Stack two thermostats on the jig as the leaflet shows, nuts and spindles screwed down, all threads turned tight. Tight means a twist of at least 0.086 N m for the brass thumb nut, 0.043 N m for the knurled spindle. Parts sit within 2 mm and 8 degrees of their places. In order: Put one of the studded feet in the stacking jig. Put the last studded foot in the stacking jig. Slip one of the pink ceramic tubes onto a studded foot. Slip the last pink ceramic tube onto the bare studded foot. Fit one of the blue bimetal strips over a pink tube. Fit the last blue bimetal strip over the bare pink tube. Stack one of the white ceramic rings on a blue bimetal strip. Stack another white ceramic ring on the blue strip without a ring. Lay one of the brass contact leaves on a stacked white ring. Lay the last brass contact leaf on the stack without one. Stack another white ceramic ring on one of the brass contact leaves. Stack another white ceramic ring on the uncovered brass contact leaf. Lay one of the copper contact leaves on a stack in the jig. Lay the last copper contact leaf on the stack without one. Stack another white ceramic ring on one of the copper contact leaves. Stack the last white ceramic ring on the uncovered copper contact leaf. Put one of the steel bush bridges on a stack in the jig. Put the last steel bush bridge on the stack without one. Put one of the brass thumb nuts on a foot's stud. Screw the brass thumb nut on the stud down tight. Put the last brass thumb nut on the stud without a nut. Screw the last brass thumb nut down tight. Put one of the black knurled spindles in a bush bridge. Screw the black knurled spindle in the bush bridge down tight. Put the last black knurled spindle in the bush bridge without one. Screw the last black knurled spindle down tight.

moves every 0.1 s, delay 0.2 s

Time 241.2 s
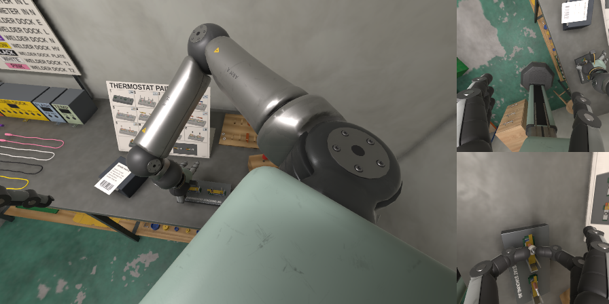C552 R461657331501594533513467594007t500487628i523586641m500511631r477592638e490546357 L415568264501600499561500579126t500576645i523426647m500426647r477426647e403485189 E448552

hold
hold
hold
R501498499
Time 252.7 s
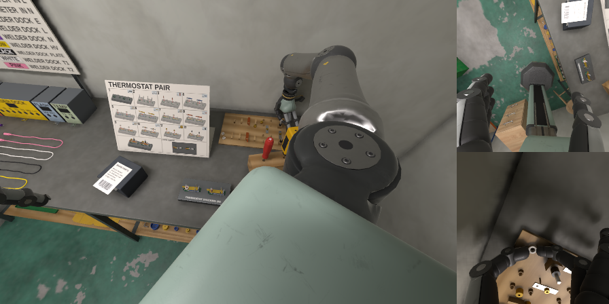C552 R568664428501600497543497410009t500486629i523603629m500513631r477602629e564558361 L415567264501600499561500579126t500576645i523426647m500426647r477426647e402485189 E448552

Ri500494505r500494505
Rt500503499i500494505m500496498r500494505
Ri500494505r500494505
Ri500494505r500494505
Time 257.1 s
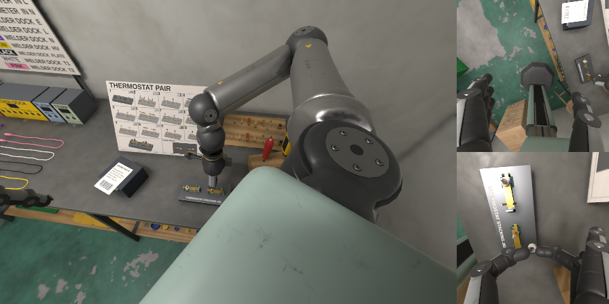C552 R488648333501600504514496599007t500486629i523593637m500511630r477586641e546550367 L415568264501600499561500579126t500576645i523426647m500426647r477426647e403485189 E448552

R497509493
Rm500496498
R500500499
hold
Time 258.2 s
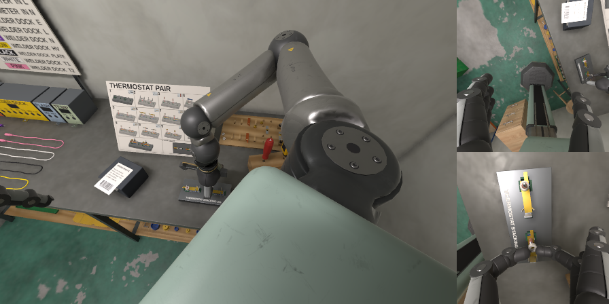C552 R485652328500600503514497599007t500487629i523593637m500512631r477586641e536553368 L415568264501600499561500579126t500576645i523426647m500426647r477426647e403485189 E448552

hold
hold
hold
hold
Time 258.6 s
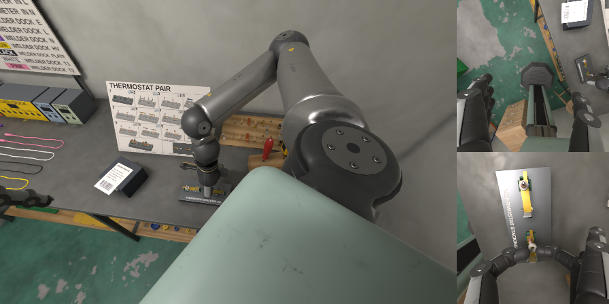C552 R485652328500600503514497599007t500487629i523593637m500511631r477586641e536553368 L415568264501600499561500579126t500576645i523426647m500426647r477426647e402485189 E448552

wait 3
R500499498501500499500
hold
R500499498502500499500
R501500498502500499500
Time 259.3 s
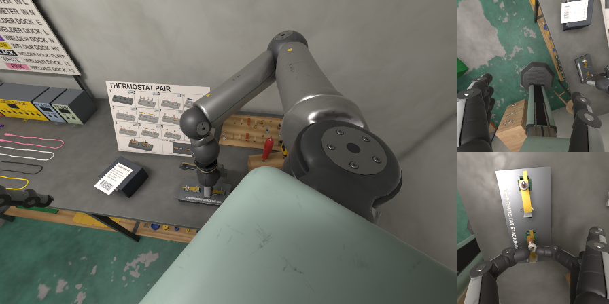C552 R485652328501600504514496599007t500487629i523593637m500511631r477586641e535553368 L415568264501600499561500579126t500576645i523426647m500426647r477426647e402485189 E448552

Re491496500
R501499498501500499500e491494500
R500499498502500499500e487493500
R500499498502500499500e487494500
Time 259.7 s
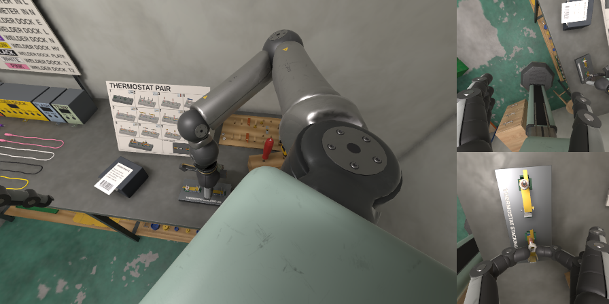C552 R485652328502600506514494599007t500487629i523593637m500511631r477586641e533552368 L415568264501600499561500579126t500576645i523426647m500426647r477426647e402485189 E448552

R500499498501500499500e489496500
R501499498501500499500
R501499498501500499500
R501499498501500499500t500502499m500494496
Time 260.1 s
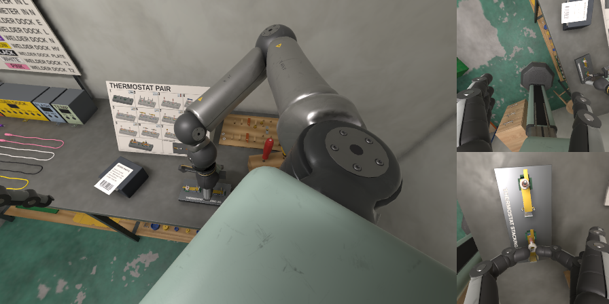C552 R485652327504600508514491599007t500487629i523593637m500511631r477586641e528550368 L415568264501600499561500579126t500576645i523426647m500426647r477426647e403485190 E448552

R500501498
R500504499
R500505499
R501505499
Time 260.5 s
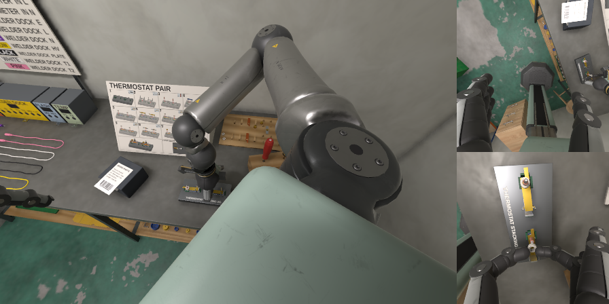C552 R485653327505599509513490599007t500486629i523593637m500511631r477586641e526550368 L415568264501600499561500579126t500576645i523426647m500426647r477426647e403485189 E448552

R501504499501500500500
R500504499
R500503499
R500502499
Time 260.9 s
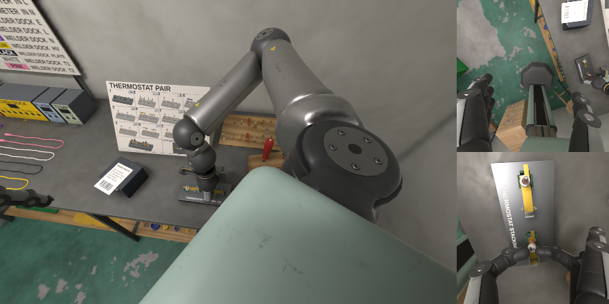C552 R485655327505599510513490599007t500486629i523593637m500511630r477586641e525551368 L415568264501600499561500579126t500576645i523426647m500426647r477426647e402485189 E448552

R501501499
R501501499
R500499499
R500499499
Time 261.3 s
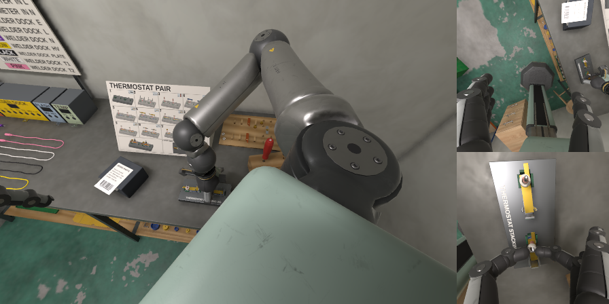C552 R485656327505599510513490599007t500486629i523593637m500511630r477586641e525552368 L415568264501600499561500579126t500576645i523426647m500426647r477426647e403485189 E448552

hold
hold
Rm500496499
hold
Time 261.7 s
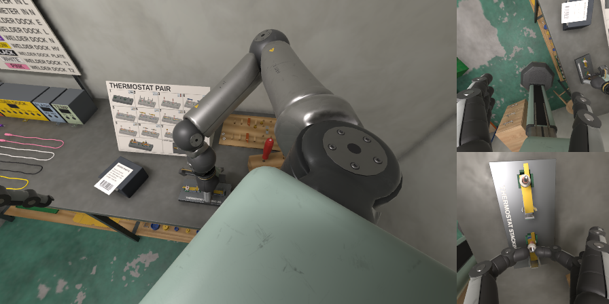C552 R485656327505599510513490599007t500486629i523593637m500511630r477586641e525552368 L415568264501600499561500579126t500576645i523426647m500426647r477426647e403485189 E448552

hold
hold
hold
hold
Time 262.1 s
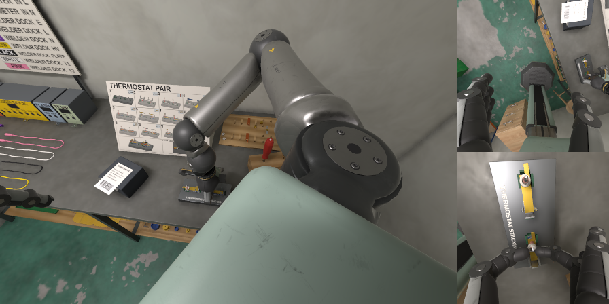C552 R485656327505599510513490599007t500486629i523593637m500511630r477586641e525552368 L415568264501600499561500579126t500576645i523426647m500426647r477426647e402485189 E448552

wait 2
R501499499
R501498499
R501498500498500501500
R500499500495500502500
R501499501493500502500
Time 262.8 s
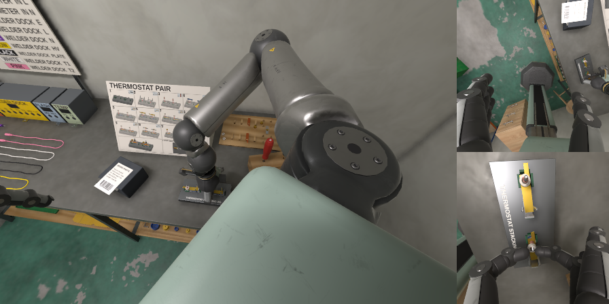C552 R485656327505599510513490599007t500486629i523593637m500511631r477586641e525552368 L415568264501600499561500579126t500576645i523426647m500426647r477426647e403485189 E448552

R501499501493500502500
R500500500495500502500
R500501499
R500501499
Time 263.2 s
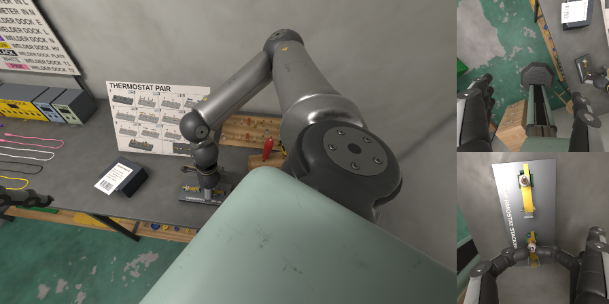C552 R485656327503600501514499599007t500486629i523593637m500511631r477586641e534552368 L415568264501600499561500579126t500576645i523426647m500426647r477426647e402485189 E448552

R500501499
R501503499
R500499499
R501498499
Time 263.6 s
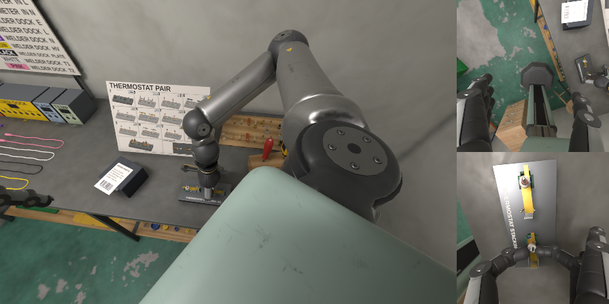C552 R485656328502600499513501599007t500486629i523593637m500511631r477586641e536552368 L415568264501600499561500579126t500576645i523426647m500426647r477426647e402485190 E448552

hold
hold
hold
hold
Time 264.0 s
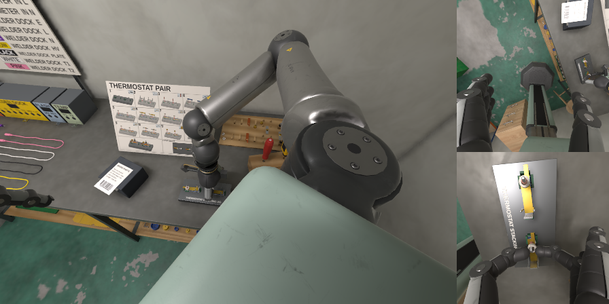C552 R485656327502600499514501599007t500486629i523593637m500511631r477586641e536552368 L415568264501600499561500579126t500576645i523426647m500426647r477426647e402485189 E448552

hold
hold
hold
hold
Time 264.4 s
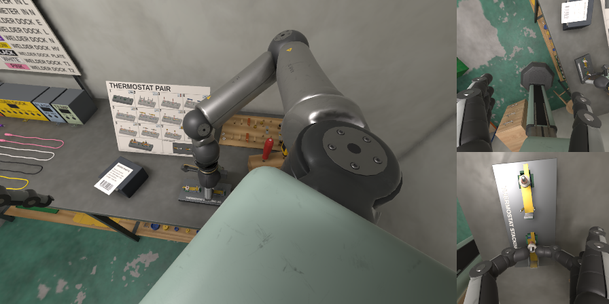C552 R485656327502600499514501599007t500486629i523593637m500511631r477586641e536552368 L415568264501600499561500579126t500576645i523426647m500426647r477426647e402485189 E448552

Rm500495497
hold
hold
hold
hold
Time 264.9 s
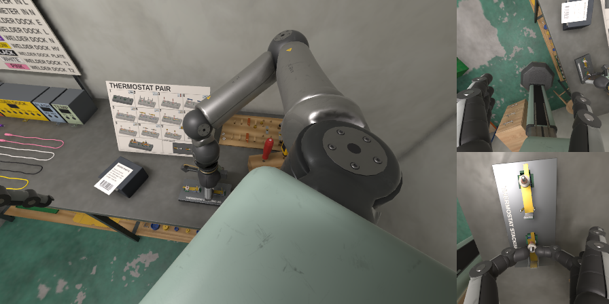C552 R485656327502600499514501599007t500486629i523593637m500511631r477586641e536552368 L415568264501600499561500579126t500576645i523426647m500426647r477426647e402485189 E448552

hold
R500498499
R500498498502500500500
R500498498505500500500
R500499498506500500500
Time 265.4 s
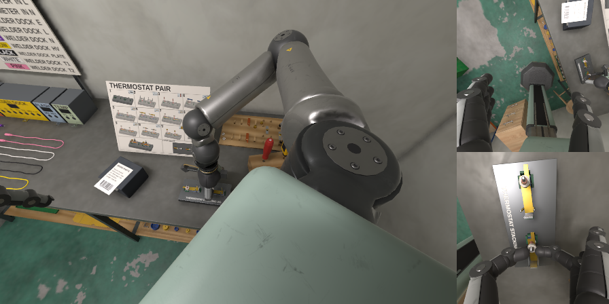C552 R485656328502600499514500599007t500486629i523593637m500511631r477586641e536552368 L415568264501600499561500579126t500576645i523426647m500426647r477426647e402485189 E448552

R500499498505500500500
R500500498503500500500
R500501498
R501501499501500500500
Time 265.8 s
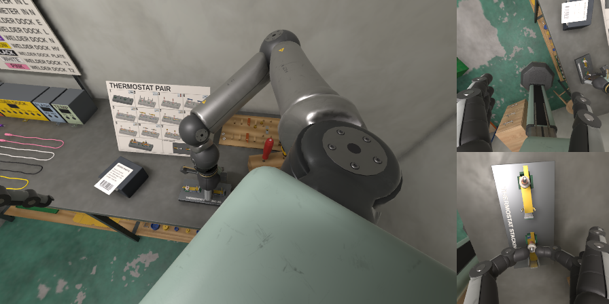C552 R485656327502600507514493599007t500486629i523593637m500511631r477586641e531552368 L415568264501600499561500579126t500576645i523426647m500426647r477426647e403485189 E448552

R501502499
R501503499
R500499499
hold
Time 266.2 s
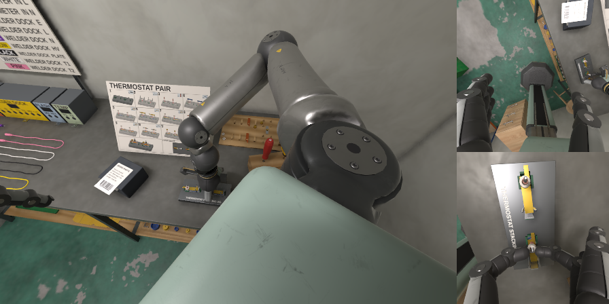C552 R485657327502600508513492599007t500486629i523593637m500511630r477586641e529553368 L415568264501600499561500579126t500576645i523426647m500426647r477426647e402485190 E448552

hold
R501499499
hold
hold
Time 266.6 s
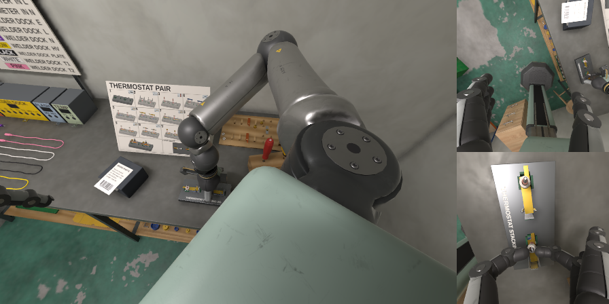C552 R485656327502600508514492599007t500486629i523593637m500510630r477586641e529553368 L415568264501600499561500579126t500576645i523426647m500426647r477426647e402485189 E448552

hold
hold
hold
hold
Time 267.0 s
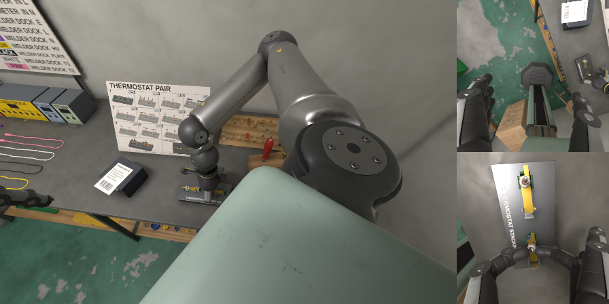C552 R485656327502600508514492599007t500486629i523593637m500510630r477586641e530553368 L415568264501600499561500579126t500576645i523426647m500426647r477426647e402485189 E448552

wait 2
R501499499499500500500
R501499500497500501500
R501499500496500502500
R501499500495500502500
R501500500495500502500
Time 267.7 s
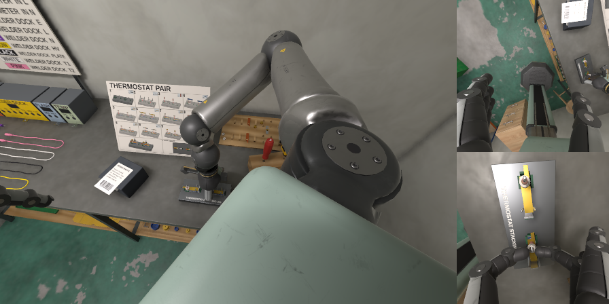C552 R485656327501600505514495599007t500486629i523593637m500510630r477586641e532553368 L415568264501600499561500579126t500576645i523426647m500426647r477426647e403485189 E448552

hold
hold
hold
R500500498
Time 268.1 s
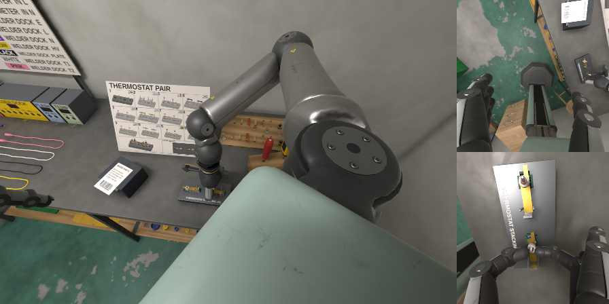C552 R485656328499600499514501599007t500486629i523593637m500510630r477586641e538553368 L415568264501600499561500579126t500576645i523426647m500426647r477426647e402485189 E448552

hold
R500501499
R500501499
R500502499
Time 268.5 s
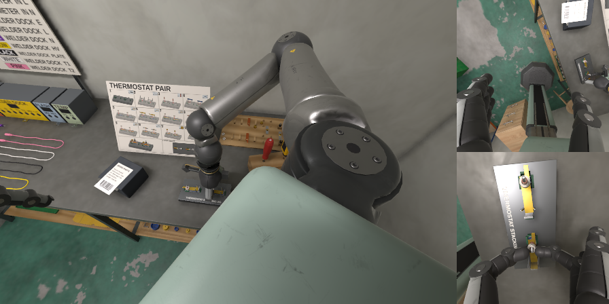C552 R485657327499600499514501599007t500486629i523593637m500510630r477586641e538553368 L415568264501600499561500579126t500576645i523426647m500426647r477426647e402485189 E448552

R500502499
R501502499
R501502499
R500502499
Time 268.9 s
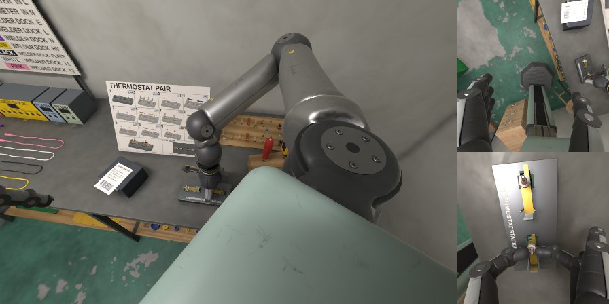C552 R485658327499600499514501599007t500486629i523593637m500510630r477586641e538554368 L415568264501600499561500579126t500576645i523426647m500426647r477426647e402485189 E448552

R500501499
Rt500504498m500497499
R501500499
R501501499
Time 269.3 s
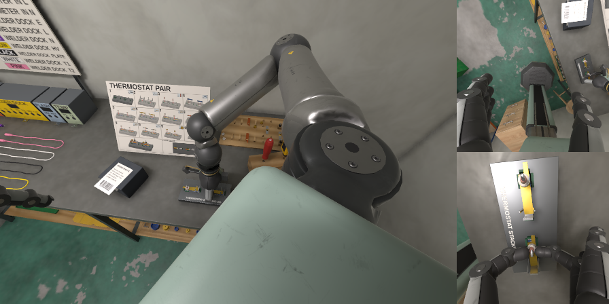C552 R485659327499600499514501599007t500486629i523593637m500510630r477586641e538554368 L415568264501600499561500579126t500576645i523426647m500426647r477426647e402485189 E448552

R500501499
R500501499
hold
R500499499
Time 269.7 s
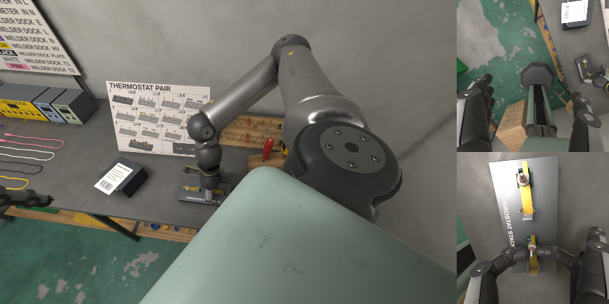C552 R485659328499600499514501599007t500486629i523593637m500511631r477586641e538555368 L415568264501600499561500579126t500576645i523426647m500426647r477426647e402485189 E448552

hold
hold
hold
hold
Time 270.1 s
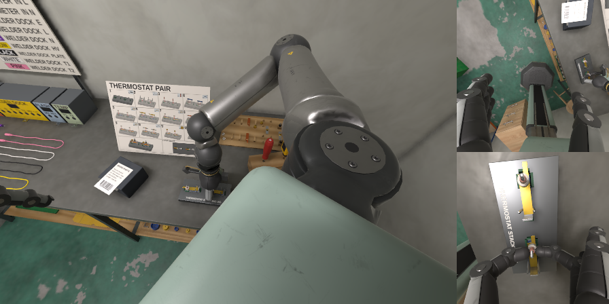C552 R485659328499600499514501599007t500487629i523593637m500511631r477586641e538554368 L415568264501600499561500579126t500576645i523426647m500426647r477426647e402485189 E448552

hold
Rt500502499
Rt500501500m500499500
Rt500499500m500501500
hold
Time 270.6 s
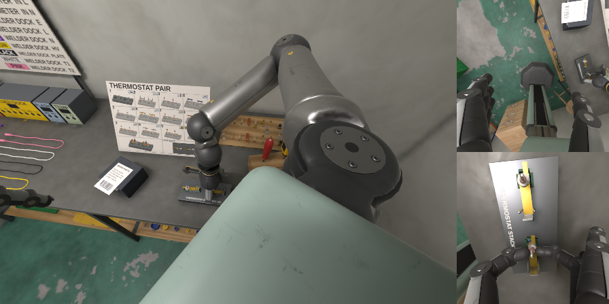C552 R485659328499600499514501599007t500487629i523593637m500511631r477586641e538555368 L415568264501600499561500579126t500576645i523426647m500426647r477426647e402485189 E448552

Rt500498500m500502500
Rm500502500
Rt500496500i500504497m500504500r500507495
Rt500497500i500506496r500511492
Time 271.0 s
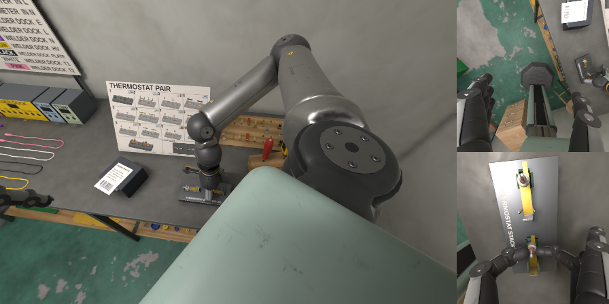C552 R485659328499600499514501599009t500486629i523593637m500512631r477586641e538555368 L415568264501600499561500579126t500576645i523426647m500426647r477426647e402485189 E448552

Rr500512492
Ri500504496r500509493
Ri500504496r500505496
Rr500502498
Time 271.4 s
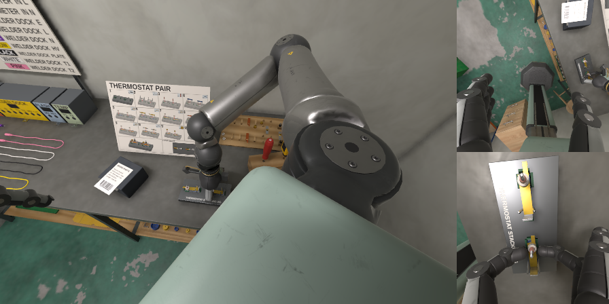C552 R485659328499600499514501599015t500483629i523597634m500516631r477597634e538555368 L415568264501600499561500579126t500576645i523426647m500426647r477426647e402485189 E448552

Ri500507494r500503498
R501496499
R501491499i500504496r500503497
R500481499i500502498
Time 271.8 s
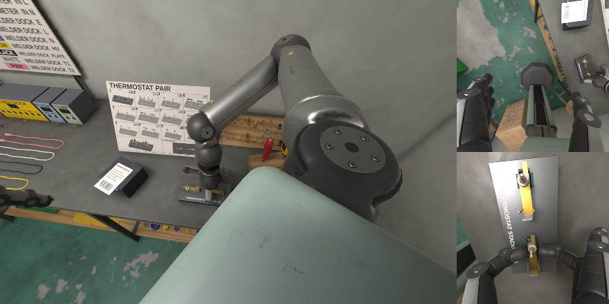C552 R485659328499600499514501599016t500482629i523598633m500516631r477600632e538555368 L415568264501600499561500579126t500576645i523426647m500426647r477426647e402485189 E448552

R501474502
R508477518
R517486537
R523493552
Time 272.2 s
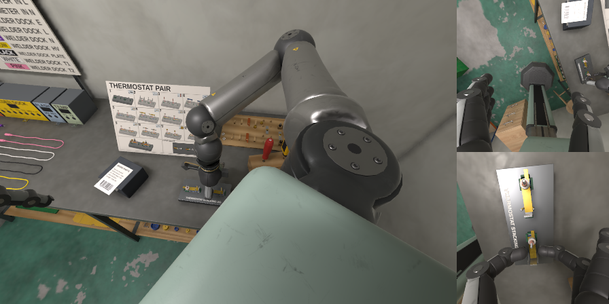C552 R485652328498600499514501599016t500482629i523602629m500516631r477602629e540551367 L415568264501600499561500579126t500576645i523426647m500426647r477426647e402485189 E448552

R526497559501501499500
R526499559501506499500
R523499554500514500500
R517499540501528500500
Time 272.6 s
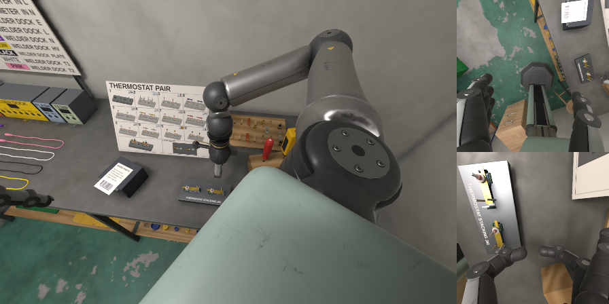C552 R494649349499600499514501599016t500482629i523603629m500516631r477603629e561551363 L415568264501600499561500579126t500576645i523426647m500426647r477426647e402485189 E448552

R512499528501541500500
R510499522501547500500
R509498521501548500500
R510499521500548500500
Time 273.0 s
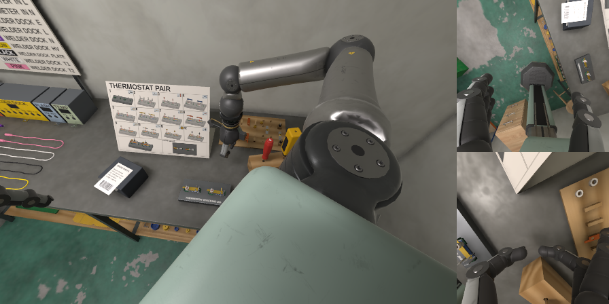C552 R501649368499600500552501586016t500482629i523603629m500516631r477603629e570552359 L415568264501600499561500579126t500576645i523426647m500426647r477426647e402485189 E448552

R510499521500548500500e499497500 Le500500502
R509499521500547500500
R508498522501548500500
R510499521500548500500
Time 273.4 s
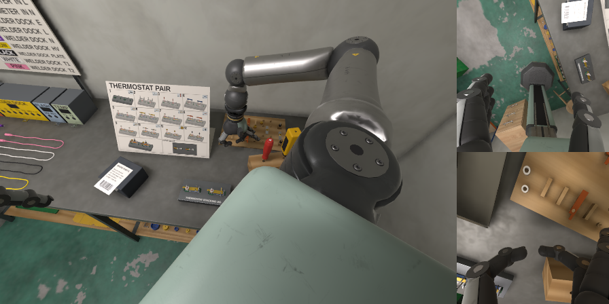C552 R506649377500600500595500530016t500482629i523603629m500516631r477603629e571552358 L415568264501600499561500579126t500576645i523426647m500426647r477426647e402485189 E448552

R510498521500548500500
R510499521500549500500
R509499522501549500500
R510499522500548500500
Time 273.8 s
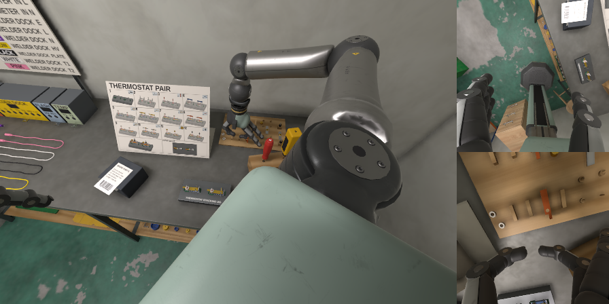C552 R510649387500600500591500459016t500482629i523603629m500516631r477603629e571552358 L415568264501600499561500579126t500576645i523426647m500426647r477426647e402485189 E448552

R509498521500547501500
R510498521500548500500
R509498521500548500500e493497504
R509499521500548500500e491495504
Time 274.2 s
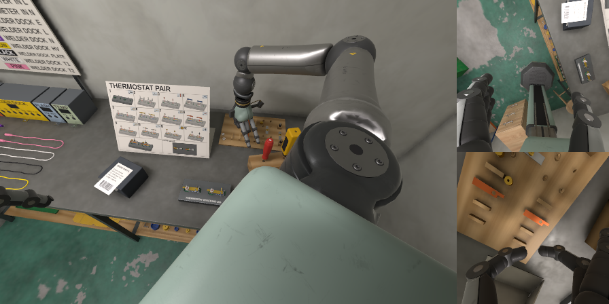C552 R514649397501600500540500409016t500482629i523603629m500516631r477603629e570552359 L415568264501600499561500579126t500576645i523426647m500426647r477426647e402485189 E448552

R509498521501548500500
R510499521501549500500
R510499521500548501500
R510498521500548501500
